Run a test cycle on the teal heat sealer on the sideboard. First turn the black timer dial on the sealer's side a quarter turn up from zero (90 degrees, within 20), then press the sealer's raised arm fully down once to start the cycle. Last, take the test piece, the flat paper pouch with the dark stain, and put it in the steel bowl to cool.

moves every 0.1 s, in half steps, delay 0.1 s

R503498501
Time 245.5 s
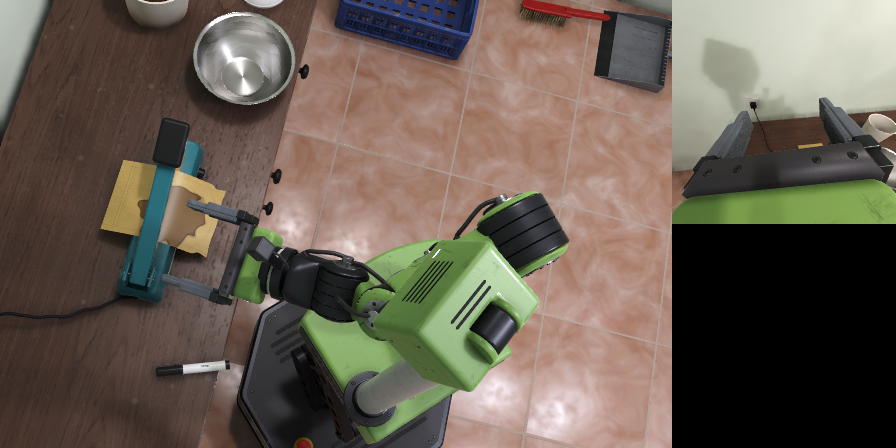C571 R493806338410529533528481594094e597756331

hold
Re504500491
hold
Re508500485
hold
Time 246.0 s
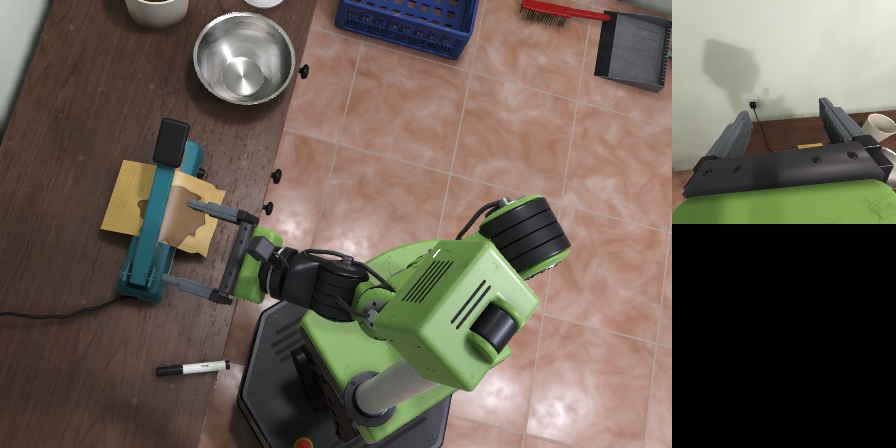C571 R493806339410530533529481594094e597756330

Re509502484
Re511502478
Re509502479
Re509502479
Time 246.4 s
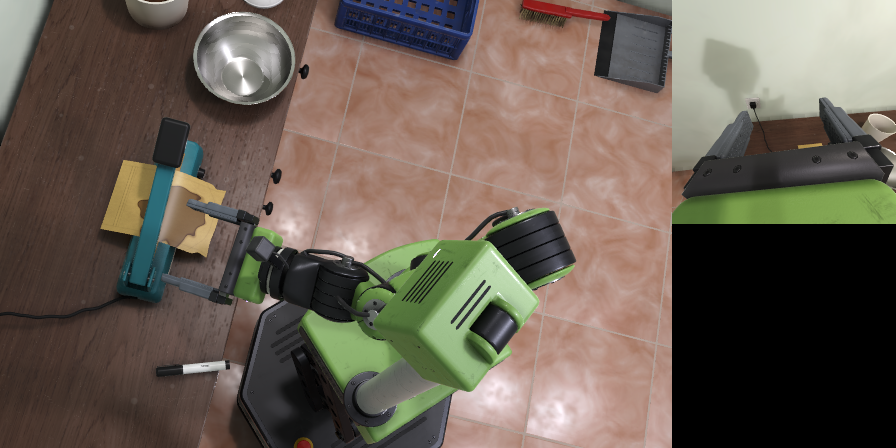C571 R493806339410530533528481594094e599757326

Re508504477
Re511504474
Re510504472
R504498503498500501460e509506470
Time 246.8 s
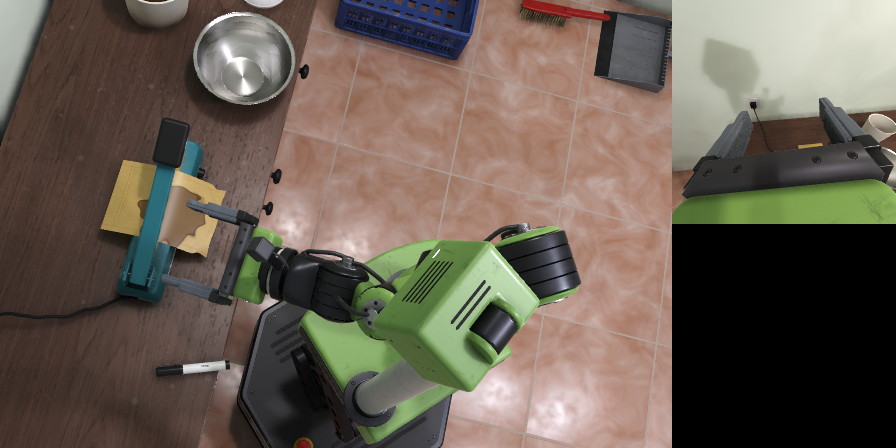C571 R493806338410530533528481594094e601757321

R506500511485504501460e509504479
R507502521471510502460
R508504532457516500500
R507508539446520502500
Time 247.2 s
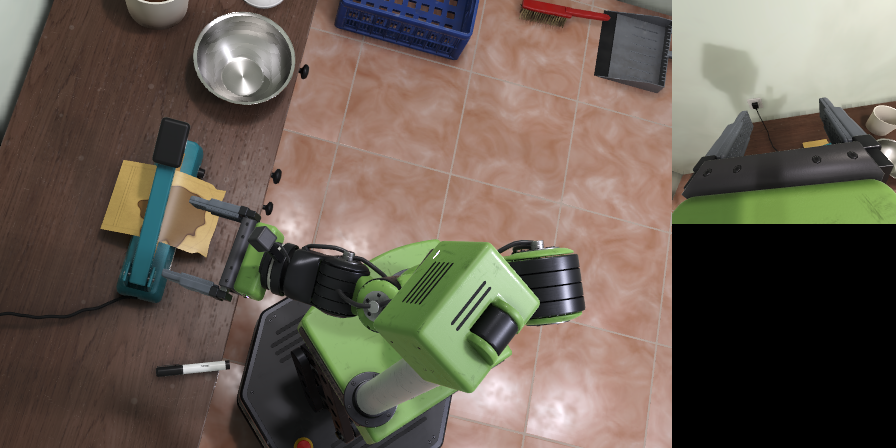C571 R494806340411532533532492594094e603758316

R508508541443522503460
R510508540440522503460
R515506540441520504471
R517506541442522506500
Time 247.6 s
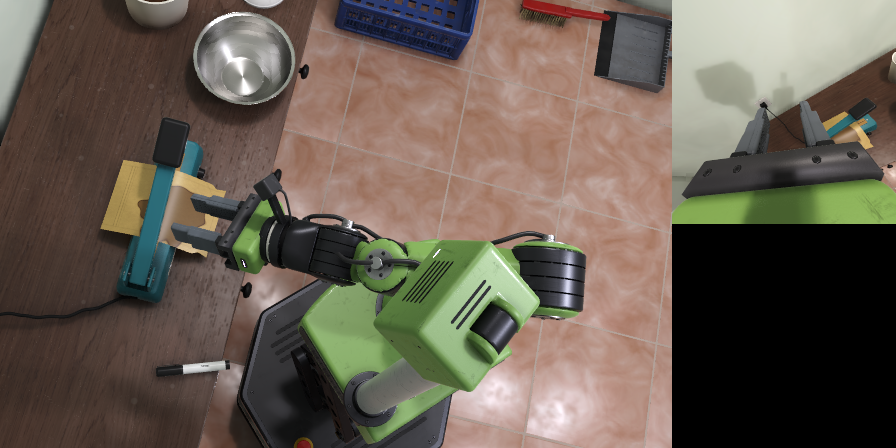C571 R495808349416544530546531583037e604758318

R520508541442522506500
R524512544441522504500
R528514544443524503500
R532516542444526505500
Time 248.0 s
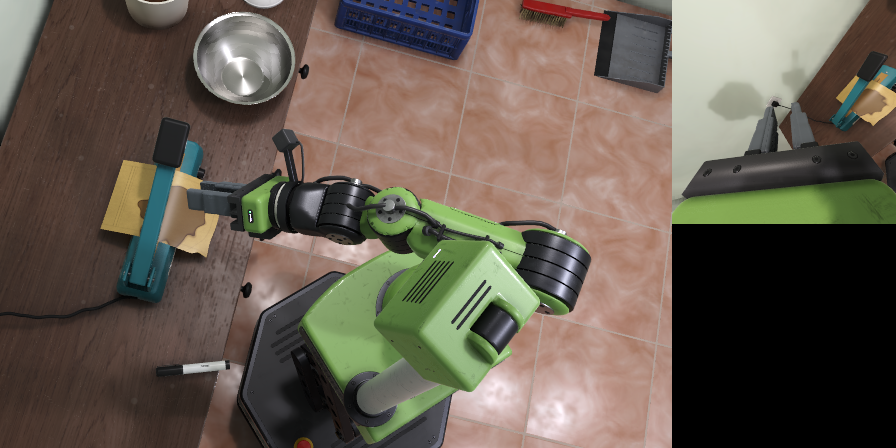C571 R499811358418553522556565552022e603757321

R533518541444526505500
R535520540444526505500
R536522537446526504500
R537522535446528506500
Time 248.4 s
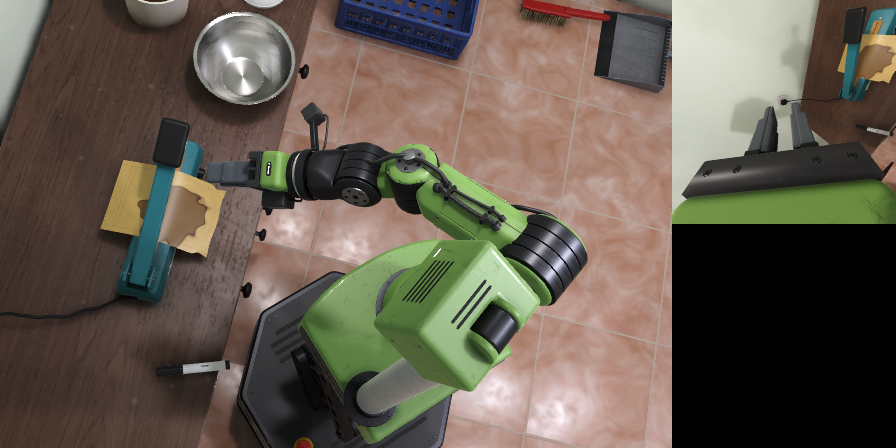C571 R506815367419557515559580508022e601757324

R536522533446530506500
R534520529446530504500
R531522529445530502500
R529524530446532502500
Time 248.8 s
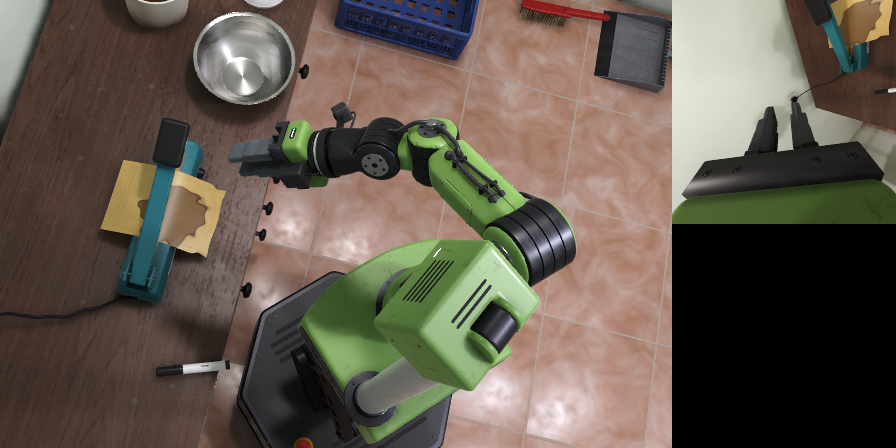C571 R513820374420559509552577462022e598756329

R527526529448534501500
R524528528448534501500
R519530526449534498500
R516534525448534496500
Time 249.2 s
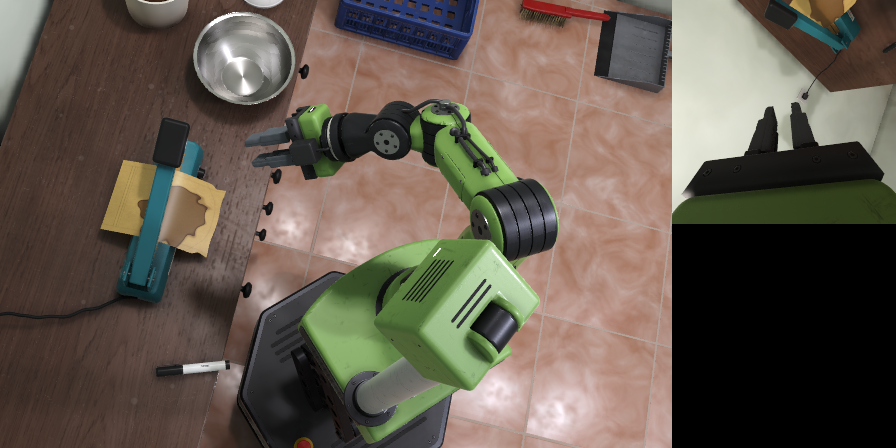C571 R519826380420560505536554424022e593756336

R513538525451536497500
R508540523451536497500
R503542519451538497500
R500544516452538496500
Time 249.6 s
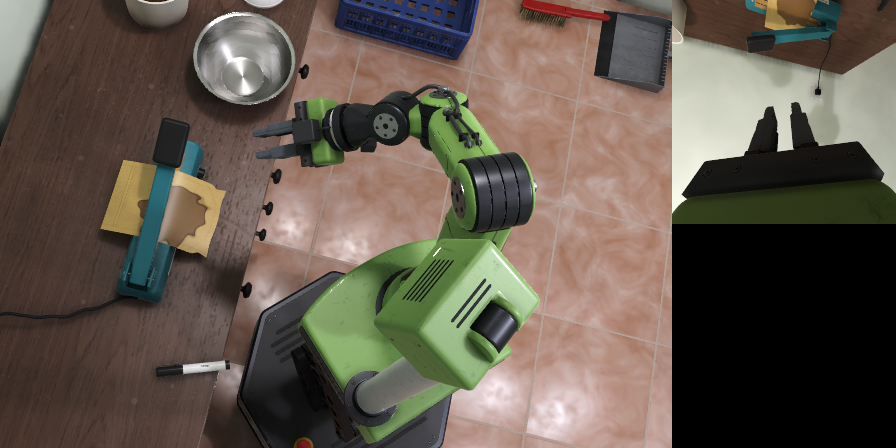C571 R521835386423564502513518402022e587757346

R497548515452538496500
R495548516452538496500
R494548514451540497500
R495548512452540499500
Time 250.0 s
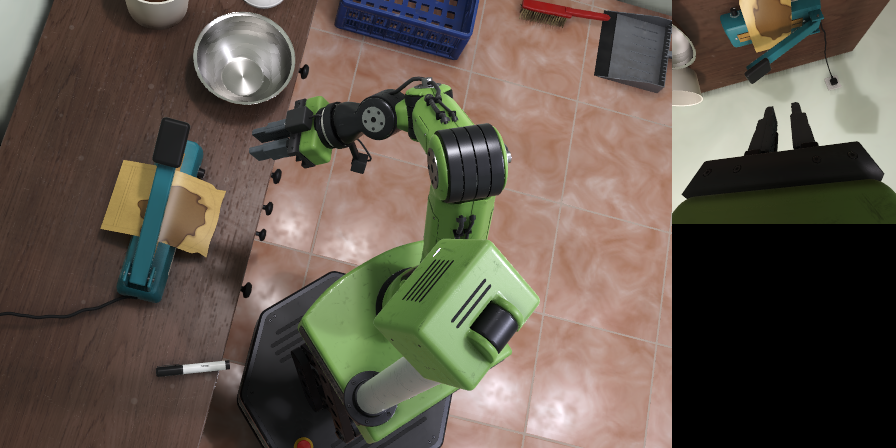C571 R520846390425566500483481403022e581761356

R498548508452540499500
R500548509453540498500
R501548511454540500500
R504546512453540500500
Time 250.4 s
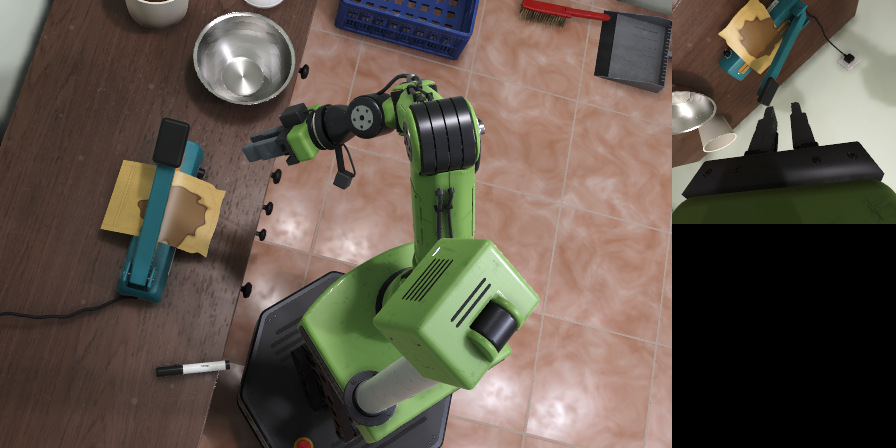C571 R519857392426567498456449426022e575766366

R506544511453540500500
R506544511453540500500
R507546510453540500500
R507546510454540500500
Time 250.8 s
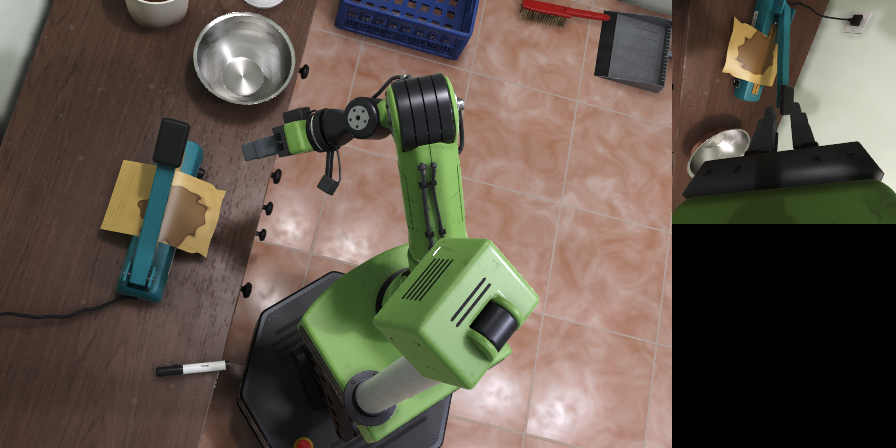C571 R519868395425566497439429465022e571774378

R506546511454542500500
R503546510454542502500
R502548508454542502500
R501548506454540502500
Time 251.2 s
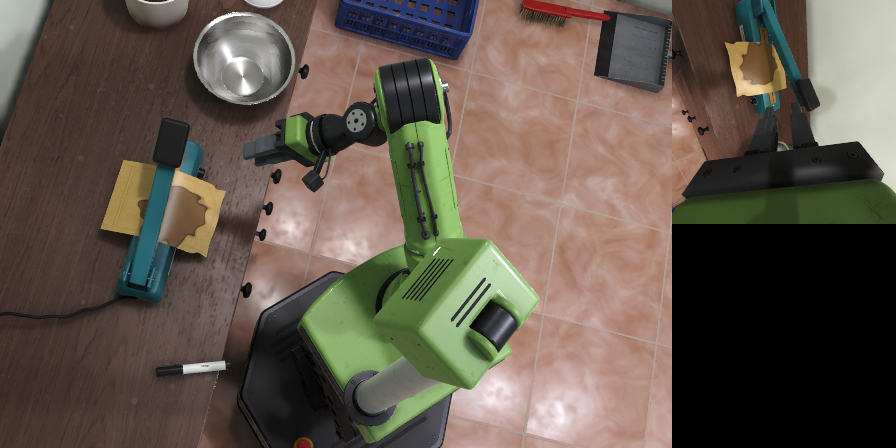C571 R520879397424564497436424513022e569784388

R501548506454540502500
R498550505454540502500
R498550505454540504500
R496550505454542504500
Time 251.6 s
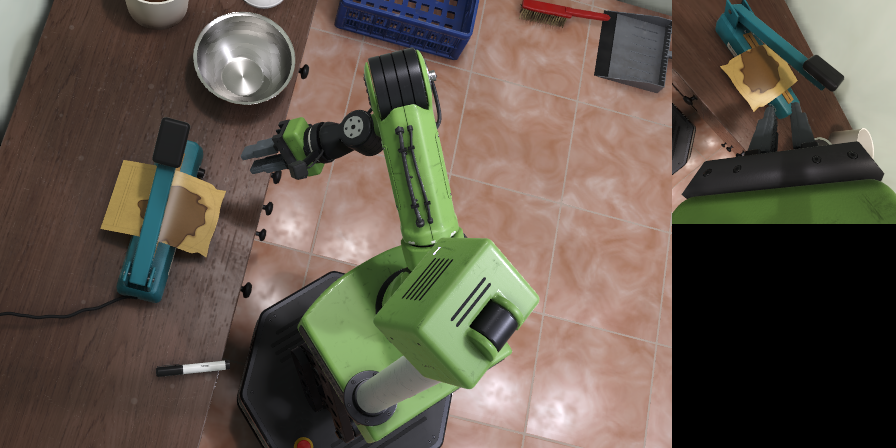C571 R519890399422562498448436557022e568797397

R496550505454542502500
R496552505454540504500
R496554505454542504500
R496552505454542504500e519564524
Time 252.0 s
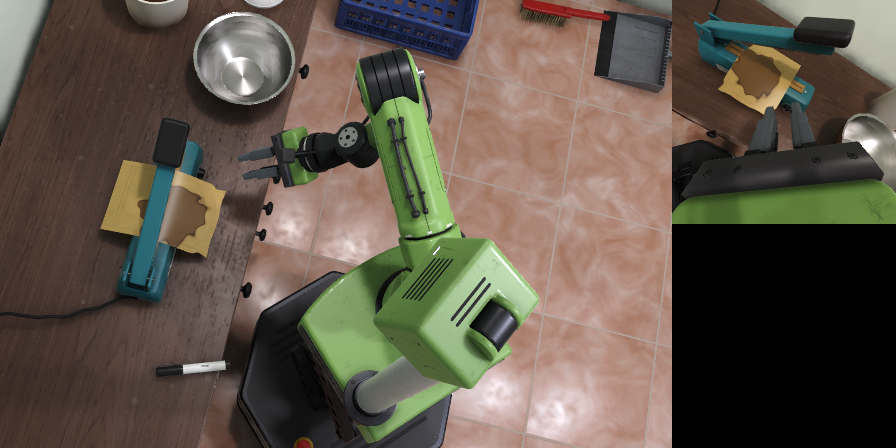C571 R518902400420560501473462588022e568811403

R496550505454540507500
R497550504454540507500
R495544503460538506500
R496538502466532505500
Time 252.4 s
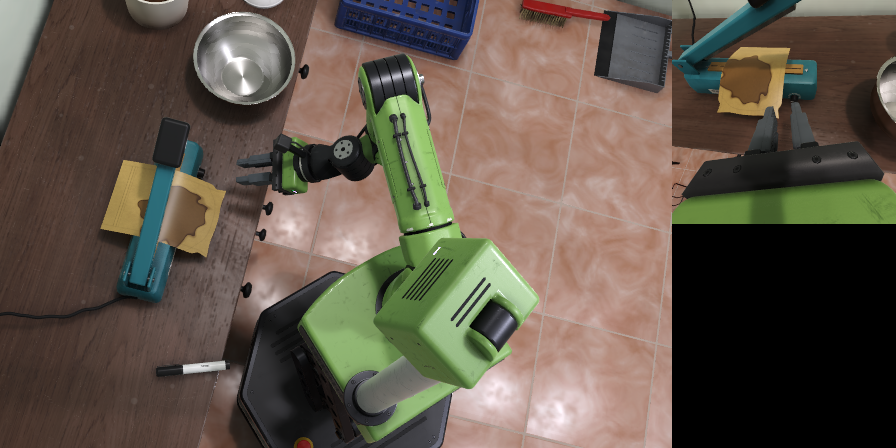C571 R516914402418557505504496600022e571825408

R497528499475522504500
R500518500483514502500
R500506500492508502500
hold
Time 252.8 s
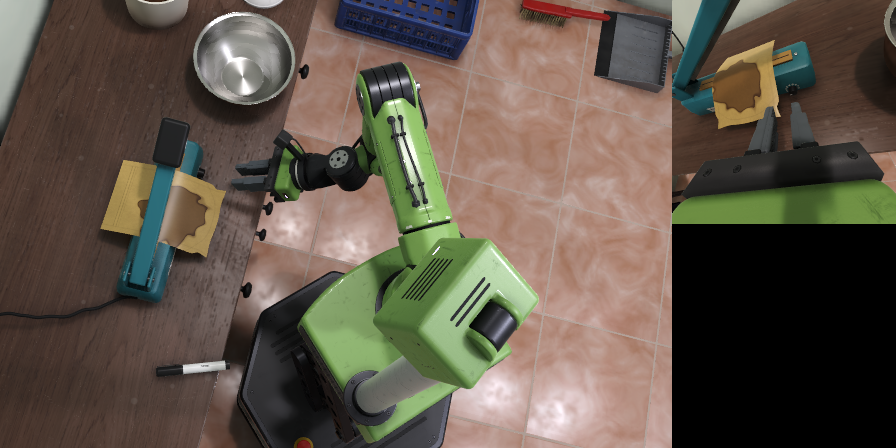C571 R515921402418556508521517596022e571833409

hold
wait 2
R504496498
hold
hold
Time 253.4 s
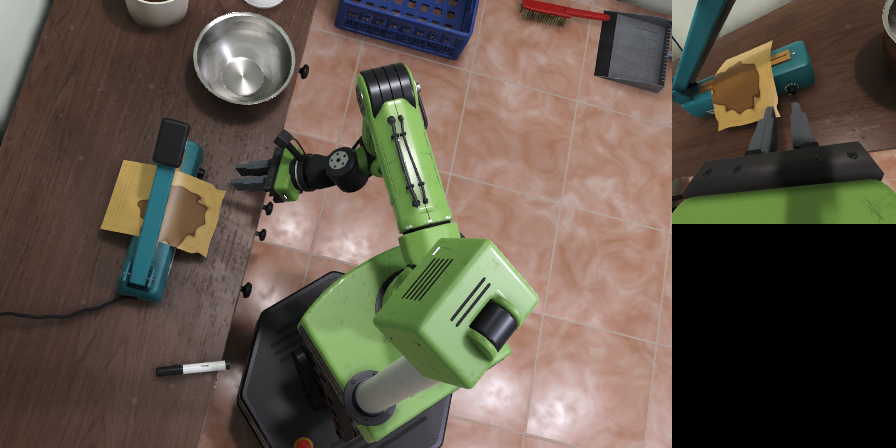C571 R515921402418556509523518596022e572833409

hold
R485510506505500504500
R466524516511500512500
R450538525515500519500
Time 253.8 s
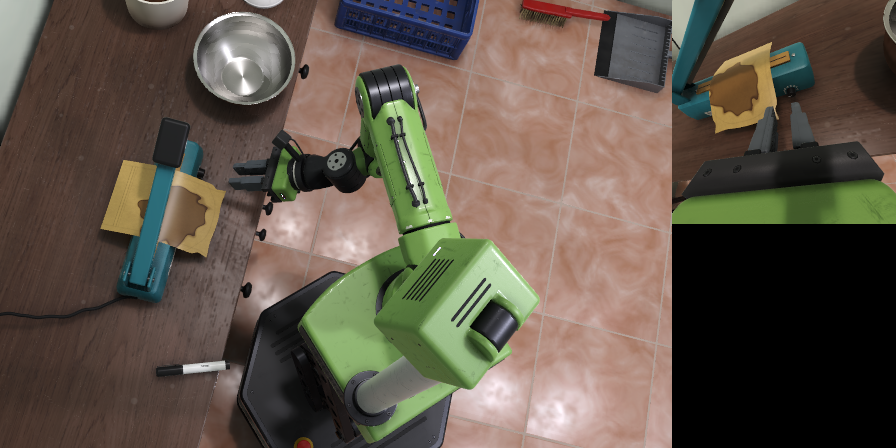C571 R513923403416554510522516596022e571835409

R443542529519502519500
R453532518528500510500
R469518505532500501500
R479508500531500495500e469518485
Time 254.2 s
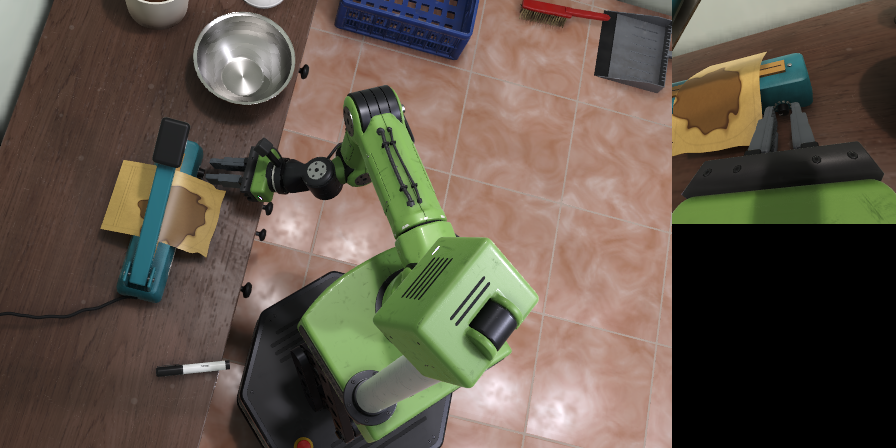C571 R502931408411543518521501598022e569851407

R483504498527500495500
R488502499519500497500
R496502500510502497500
R499500498
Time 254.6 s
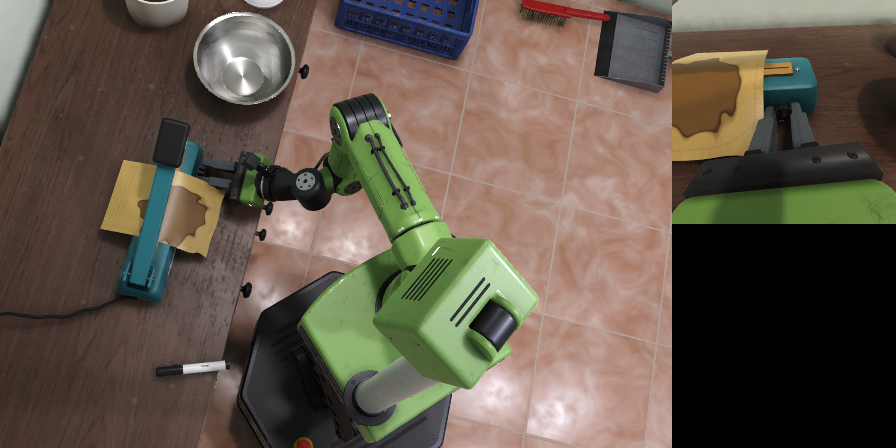C571 R498932408413542526521484597022e564855405

hold
hold
hold
R502496499501500502478
R503496501
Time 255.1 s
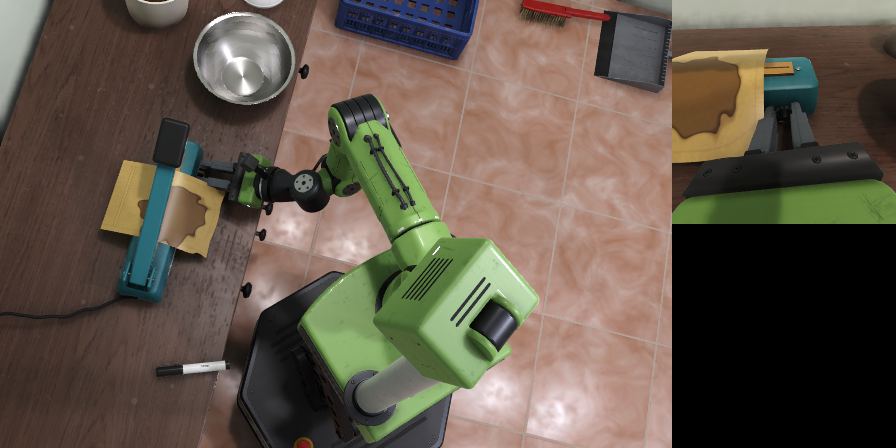C571 R498932408413542526521483596022e564855405

hold
hold
hold
R503496501498500501500
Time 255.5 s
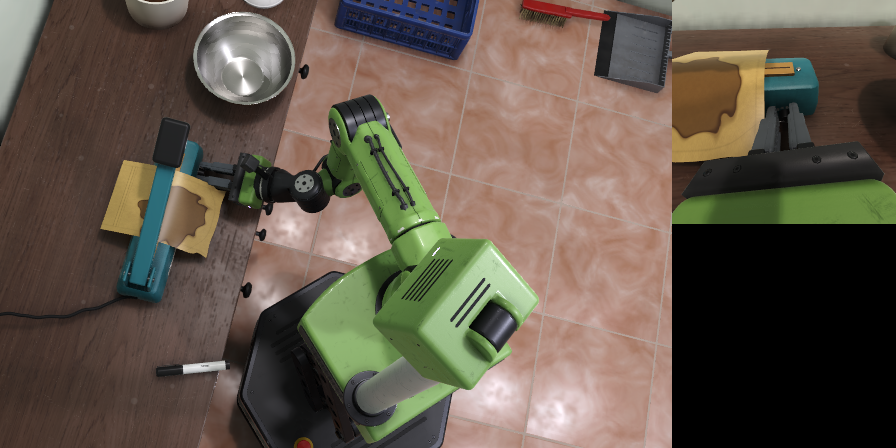C571 R498932408413542526521483596017e564855405

R504496503482500505500
R502496504464500508500
R502496504449500511500
R503498505441500513500
